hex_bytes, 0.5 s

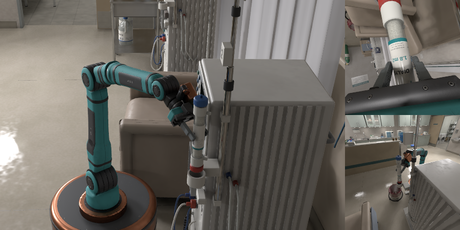R 119 899 1412, 54 46 -71, 79 0 61, 49. Camera 2193, 1 50 86, 100 -3 0

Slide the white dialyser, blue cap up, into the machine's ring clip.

8427DB860800800800A59
